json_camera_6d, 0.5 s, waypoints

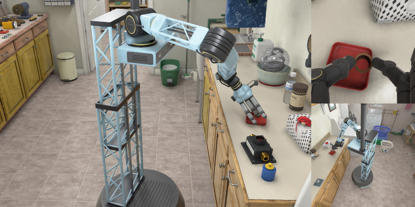R 563 39 1781, 66 72 22, -16 42 -89, 30, tips 0 -27 176, 30 102 174, 0 26 178, -30 96 176. Base. Camera 962, -2 -88 -47
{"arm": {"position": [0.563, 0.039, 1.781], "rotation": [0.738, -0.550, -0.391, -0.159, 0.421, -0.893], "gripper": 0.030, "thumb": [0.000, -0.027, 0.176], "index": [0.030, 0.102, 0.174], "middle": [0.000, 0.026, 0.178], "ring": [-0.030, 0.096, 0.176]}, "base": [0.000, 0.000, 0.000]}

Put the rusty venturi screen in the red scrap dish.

{"arm": {"position": [0.563, 0.051, 1.792], "rotation": [0.739, -0.555, -0.382, -0.145, 0.422, -0.895], "gripper": 0.016, "thumb": [0.000, -0.004, 0.167], "index": [0.030, 0.108, 0.169], "middle": [0.000, -0.007, 0.163], "ring": [-0.030, 0.096, 0.176]}, "base": [0.000, 0.000, 0.000]}
